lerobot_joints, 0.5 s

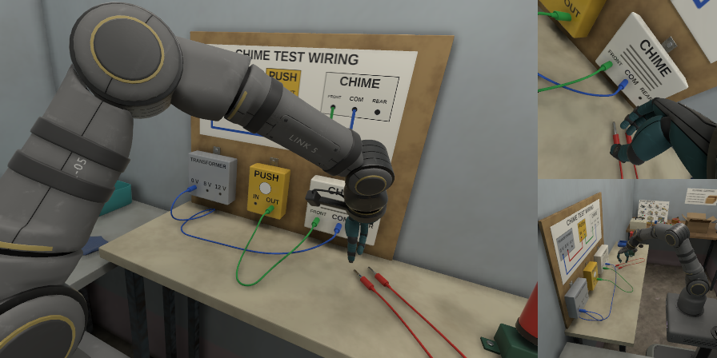R joints 3 26 -44 98 53 44 -70, 474 -264 949, -6 -6 -100, 100 -8 -6, 25, tips 13 20 104, 18 58 105, 3 58 105. Torso joints 502. Base. Camera -18 -270 1243, 88 35 -33, 40 -91 9
{"j1.pos": 2.8, "j2.pos": 25.6, "j3.pos": -44.2, "j4.pos": 97.9, "j5.pos": 52.9, "j6.pos": 43.7, "j7.pos": -69.7, "grip.pos": 32, "thumb_x.pos": 12.6, "thumb_y.pos": 20.4, "thumb_z.pos": 104.4, "index_x.pos": 17.9, "index_y.pos": 58.5, "index_z.pos": 105.0, "middle_x.pos": 3.1, "middle_y.pos": 58.4, "middle_z.pos": 104.9, "t1.pos": 501.9, "forward.pos": 0.0, "left.pos": 0.0, "turn_left.pos": 0.0}

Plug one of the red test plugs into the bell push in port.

{"j1.pos": -3.1, "j2.pos": 30.2, "j3.pos": -50.5, "j4.pos": 98.7, "j5.pos": 51.9, "j6.pos": 33.5, "j7.pos": -45.7, "grip.pos": 32, "thumb_x.pos": 12.7, "thumb_y.pos": 20.5, "thumb_z.pos": 104.4, "index_x.pos": 17.4, "index_y.pos": 59.0, "index_z.pos": 105.0, "middle_x.pos": 3.2, "middle_y.pos": 58.7, "middle_z.pos": 105.0, "t1.pos": 501.9, "forward.pos": 0.0, "left.pos": 0.0, "turn_left.pos": 0.0}
